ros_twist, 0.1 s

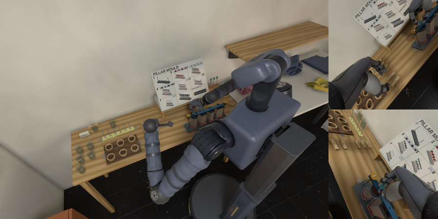R 445 -51 162, 1 0 -100, 95 31 0, 4, tips 14 37 123, 23 54 125, 5 56 125, -10 43 56, -22 42 51. L 429 268 217, 0 0 -100, -87 50 0, 31, tips 16 -24 124, 24 -70 125, 7 -70 125, -10 -40 66, -22 -39 59. Base. Camera -176 536 1097, 60 -34 -72, -56 -83 -8

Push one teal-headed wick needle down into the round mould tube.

right_twist: {linear: {x: 0.000, y: 0.000, z: 0.000}, angular: {x: 0.00, y: 0.00, z: 0.00}}
right_gripper: {position: 0.005}
right_thumb: {thumb_x: -0.001, thumb_y: -0.044, thumb_z: 0.011}
right_index: {index_x: 0.005, index_y: 0.026, index_z: 0.007}
right_middle: {middle_x: 0.000, middle_y: 0.031, middle_z: 0.012}
right_ring: {ring_x: 0.000, ring_y: 0.000, ring_z: 0.000}
right_little: {little_x: 0.000, little_y: 0.000, little_z: 0.000}
left_twist: {linear: {x: 0.000, y: 0.000, z: 0.000}, angular: {x: 0.00, y: 0.00, z: 0.00}}
left_gripper: {position: 0.031}
left_thumb: {thumb_x: 0.000, thumb_y: 0.000, thumb_z: 0.000}
left_index: {index_x: 0.000, index_y: 0.000, index_z: 0.000}
left_middle: {middle_x: 0.000, middle_y: 0.000, middle_z: 0.000}
left_ring: {ring_x: 0.000, ring_y: 0.000, ring_z: 0.000}
left_little: {little_x: 0.000, little_y: 0.000, little_z: 0.000}
cmd_vel: {linear: {x: 0.000, y: 0.000}, angular: {z: 0.00}}
